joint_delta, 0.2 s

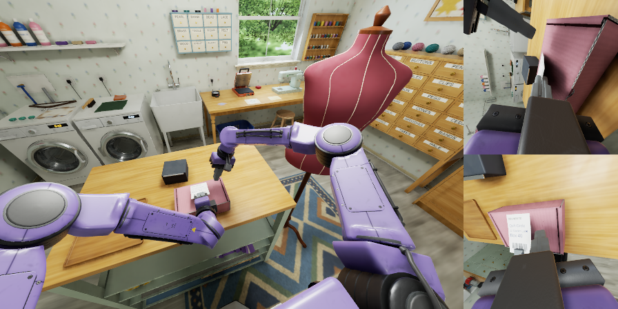R joints 111 32 54 80 -30 -69 51, 576 -129 135, 1 34 -94, -3 -94 -34, 0. L joints 109 -2 51 109 -119 -94 70, 513 -43 119, 91 -3 -42, -42 1 -91, 0. Torso joints 815. Base. Camera 116 -30 662, 71 -27 -65, -36 -93 0

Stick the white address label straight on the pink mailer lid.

R469405506443503530529501 L479487488496492484523499
